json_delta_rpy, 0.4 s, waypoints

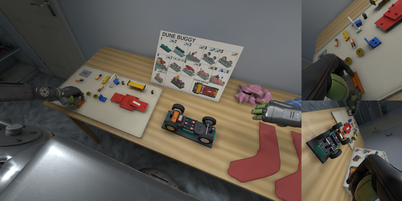R 474 -268 160, 43 17 -89, -7 99 15, 0, tips 21 44 80, 17 48 124, 6 43 75, -10 40 66, -22 39 60. L 321 555 23, 0 0 -100, -100 -1 0, 19, tips 15 -23 124, 15 -70 125, 7 -43 74, -10 -40 66, -21 -39 60. Base. Head 22 55. Camera 88 28 626, 53 22 -82, 38 -93 0

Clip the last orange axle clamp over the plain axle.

{"right": {"position": {"x": -0.2, "y": -0.5, "z": -0.1}, "thumb": {"thumb_x": 0.0, "thumb_y": 0.1, "thumb_z": 0.0}, "index": {"index_x": -0.1, "index_y": -0.2, "index_z": 0.3}, "middle": {"middle_x": 0.2, "middle_y": 0.5, "middle_z": 0.3}, "ring": {"ring_x": 0.0, "ring_y": 0.0, "ring_z": -0.1}, "little": {"little_x": 0.0, "little_y": 0.0, "little_z": -0.1}}, "left": {"position": {"x": -1.2, "y": -0.2, "z": -2.9}, "rotation": {"roll": 0.0, "pitch": 0.2, "yaw": -0.1}, "grip": 0.14, "thumb": {"thumb_x": 0.0, "thumb_y": -5.0, "thumb_z": 0.0}, "index": {"index_x": 0.0, "index_y": 4.5, "index_z": 0.0}, "middle": {"middle_x": -0.1, "middle_y": 0.0, "middle_z": -0.7}, "ring": {"ring_x": -0.1, "ring_y": 0.1, "ring_z": 0.0}, "little": {"little_x": 0.3, "little_y": 0.0, "little_z": 0.0}}}
